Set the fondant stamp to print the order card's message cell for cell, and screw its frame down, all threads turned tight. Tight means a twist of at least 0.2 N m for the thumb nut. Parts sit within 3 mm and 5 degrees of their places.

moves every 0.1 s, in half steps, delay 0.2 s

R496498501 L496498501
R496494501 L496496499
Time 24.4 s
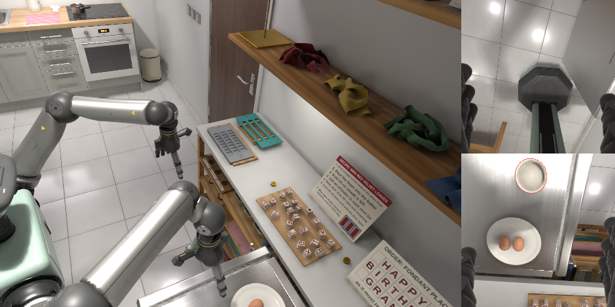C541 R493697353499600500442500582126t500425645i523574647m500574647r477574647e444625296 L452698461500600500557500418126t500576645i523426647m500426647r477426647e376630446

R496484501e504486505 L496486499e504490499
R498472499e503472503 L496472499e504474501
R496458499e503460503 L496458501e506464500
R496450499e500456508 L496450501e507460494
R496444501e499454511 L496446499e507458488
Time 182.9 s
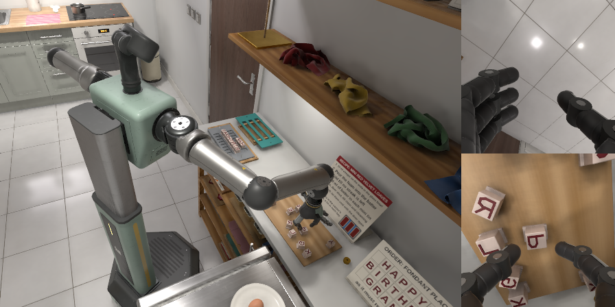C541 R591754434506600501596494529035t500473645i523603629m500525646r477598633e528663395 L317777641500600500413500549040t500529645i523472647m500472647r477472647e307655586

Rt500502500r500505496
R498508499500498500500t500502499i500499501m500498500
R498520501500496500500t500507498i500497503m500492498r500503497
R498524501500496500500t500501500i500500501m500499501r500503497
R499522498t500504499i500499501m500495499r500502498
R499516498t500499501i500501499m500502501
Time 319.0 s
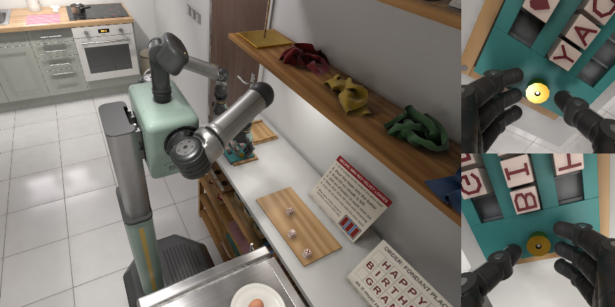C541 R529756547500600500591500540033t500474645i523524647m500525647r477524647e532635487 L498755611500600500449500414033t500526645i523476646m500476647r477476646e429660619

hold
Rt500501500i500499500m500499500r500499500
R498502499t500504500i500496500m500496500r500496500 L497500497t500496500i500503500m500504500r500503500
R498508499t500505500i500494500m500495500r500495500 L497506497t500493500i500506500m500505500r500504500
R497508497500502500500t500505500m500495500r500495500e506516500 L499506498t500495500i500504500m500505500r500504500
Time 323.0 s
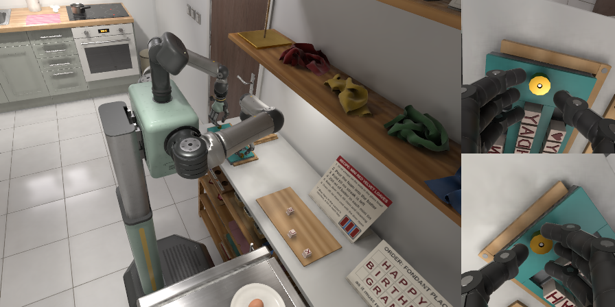C541 R529753547500600500402500518028t500480644i523513644m500525647r477514644e544655479 L498750611500600500582500557036t500526645i523478646m500473647r477478645e430650619

Rt500497500i500506501m500499499r500505501
Rm500498500
R499498498m500498500
Rm500498500 L499498496t500503501i500494502m500497501r500494502
Rr500501500 Lt500514504i500475504m500485504r500477504
Lt500530504i500447497m500468503r500447497
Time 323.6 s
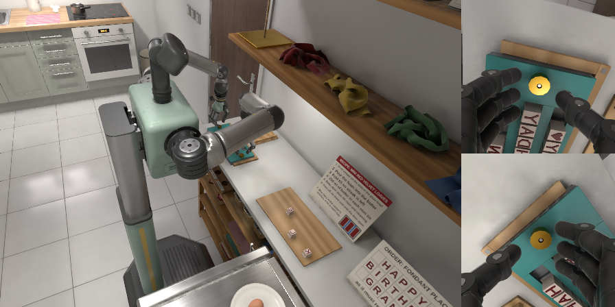C541 R529752547500600500402500518036t500473645i523526646m500527647r477525646e543652479 L498751611500600500582500557036t500528645i523474646m500474646r477474646e430651619

Lt500541501i500437486m500460500r500436486
Lt500538497i500454485m500466497r500446480
Lt500524496i500475487m500480496
Lt500513496i500487491r500487490
Li500490492
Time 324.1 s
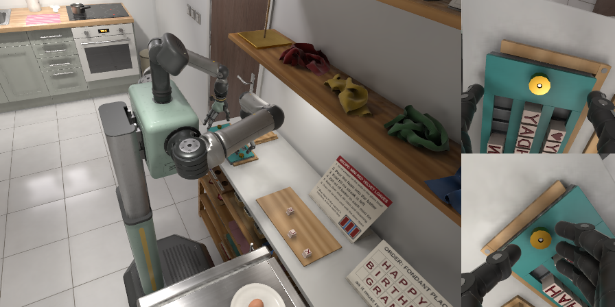C541 R529752547500600500402500518036t500473645i523526646m500526647r477526646e543652479 L498751611500600500582500557119t500568648i523409638m500431649r477405636e430651619

Lr500498498
Rt500496502i500506502m500503501r500505502 Lr500496496
Rt500484505i500523504m500515504r500523504 Lr500496496
Rt500470504i500553497m500531503r500553497
Rt500459500i500563486m500537500r500563486
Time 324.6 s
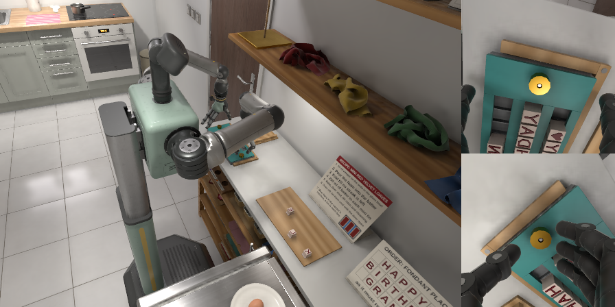C541 R529752547500600500402500518043t500469646i523532649m500530648r477532649e543652479 L498751611500600500582500557126t500576645i523398629m500426647r477400632e430651619

Rt500463496i500547485m500534496
Rt500476496i500525487r500525487
Ri500513491r500512492
Rt500495498i500510492m500504499r500508494
Rm500501500r500507494 Lt500499500r500497497
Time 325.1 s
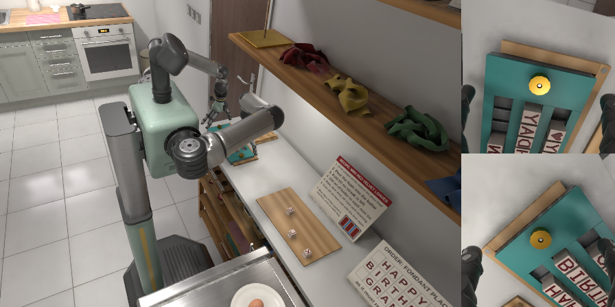C541 R529752547500600500402500518126t500428646i523594636m500571647r477594636e543652479 L498751611500600500582500557126t500576645i523398629m500426647r477401632e430651619

R499498496502482499500t500502499m500496500r500505496 L499498498500502500500t500496500m500504500
R498498499501454498500t500506499m500492500 L499498498500504500500t500492500m500507500
R498498499501438498500t500509500m500489500 L499498496500506500500t500490500m500510500
R495500497500432500500t500510500m500489500 L499498496500508500500t500489500m500510500
R497500497500430500500t500509500m500489500 L499498496500508500500t500491500m500511500
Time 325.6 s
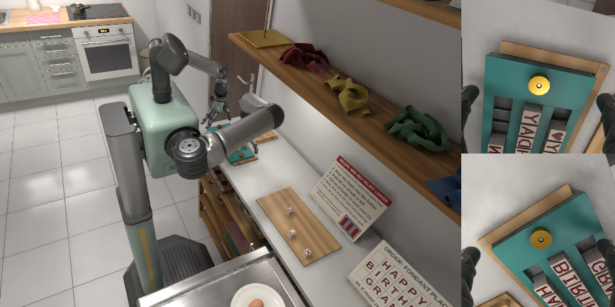C541 R529752547500600500400500495120t500430645i523602629m500567647r477603629e543651480 L498751611500600500583500555121t500571645i523398629m500432647r477401633e430651619

R499498498501430498500t500508500m500489500 L499498498500508500500t500492500m500511500
R498498499502432499500t500507499m500489499 L499498498500508500500t500494500m500511500
R496498499500432500500t500506499m500489499e485476513 L499498496500508500500t500494499m500511499
R495500497500434500500t500507499m500489496 L499500496502508499500t500494499m500511497
R498498499501434498500t500508500m500489492 L499500498502508499500t500493499m500511493
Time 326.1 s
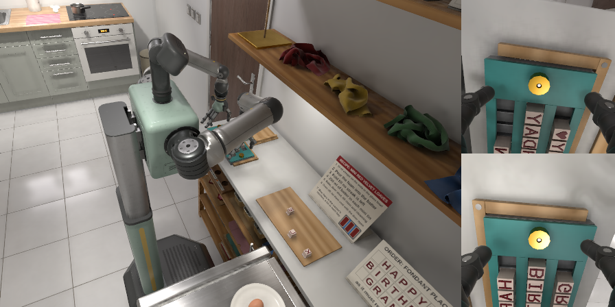C541 R529752547500600500423500436091t500442645i523603629m500551647r477603629e541646481 L498751611500600500587500548093t500559646i523398629m500448647r477401633e431651619

R497500497502432499500t500509500m500489488 L499498498500508500500t500492499m500511489
R499498498502432499500t500509499m500490488 L499498498500506500500t500491500m500511487
R499502498500450500500t500509495m500490491e495502505 L499502496500506500500t500491496m500510490
R499508498500478500500t500509492m500496496 L499508496t500490493m500509495
R499516496t500509490m500497499 L499514498t500491490m500503498
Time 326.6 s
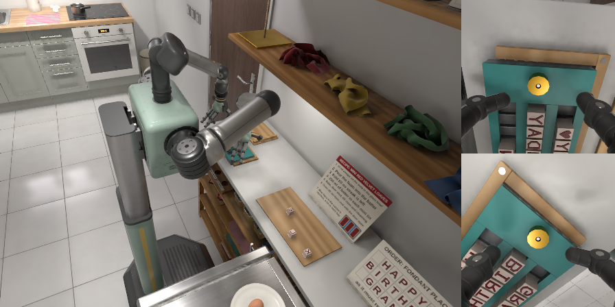C541 R529752547500600500475500403063t500452645i523603629m500533633r477603629e538640483 L498751611500600500591500542064t500549645i523398629m500467634r477401633e431651619

R499520496t500510488m500496500 L499518498t500490488m500503500
R497516497t500510491 L499514496t500490490m500502500
Rt500509494 Lt500491494m500502500
Rt500500503i500498501m500493498r500498502 Lt500499502i500501501m500504498
R499498496t500495502i500501500m500500499r500499500 L498498499t500498503i500505504m500512495r500499499
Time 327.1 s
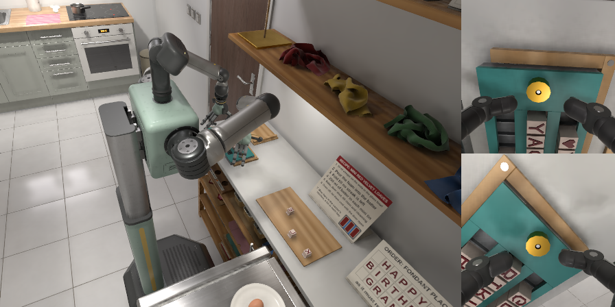C541 R528756547500600500480500402041t500468630i523603629m500526631r477603629e538643484 L498755611500600500591500541042t500533630i523398629m500473631r477401633e432652619

Rt500498500m500501500 Lt500503499i500499500m500499500r500496496
Rt500502498 Lt500499497m500497501r500496496
Rt500504498 Lt500499497
R501498498r500504496 Lt500497499i500499499m500497501
Lt500497500r500496496
